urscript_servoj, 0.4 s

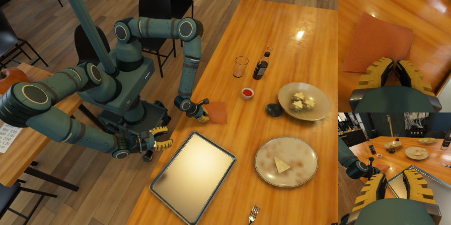R joints 53 32 20 130 91 49 6, 493 -246 232, 69 68 -25, 70 -72 0, 36. L joints -2 73 18 104 57 -64 142, 575 31 22, 58 29 -76, 44 -90 0, 7. Torso joints 116. Camera 699 -503 941, -30 44 -85, 90 44 -9
servoj([0.9271, 0.5595, 0.3482, 2.2632, 1.5928, 0.8562, 0.0983]) # right
rq_move(150) # right
servoj([-0.0298, 1.2808, 0.3117, 1.8183, 0.9980, -1.1087, 2.4740]) # left
rq_move(235) # left
set_torso([0.116])

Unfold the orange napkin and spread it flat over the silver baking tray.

rq_move(153) # right
servoj([-0.0294, 1.2810, 0.3115, 1.8180, 0.9971, -1.1084, 2.4747]) # left
